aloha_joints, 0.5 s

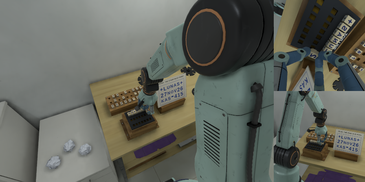R joints 6 15 121 3 31 -8, 411 -41 122, 9 0 -100, 100 1 9, 12, tips 0 -29 146, 6 2 147, -5 2 147. Torso joints 275. Base. Camera 45 178 705, 63 -28 -73, -41 -91 0
[0.102, 0.269, 2.108, 0.045, 0.538, -0.143, 0.08, 0.000, -0.029, 0.146, 0.006, 0.002, 0.147, -0.005, 0.002, 0.147, 0.275, 0.000, 0.000, 0.000]

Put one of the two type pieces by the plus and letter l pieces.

[0.102, 0.283, 2.115, 0.051, 0.525, -0.149, 0.06, 0.000, -0.020, 0.143, -0.006, -0.004, 0.139, 0.007, -0.004, 0.139, 0.275, 0.000, 0.000, 0.000]
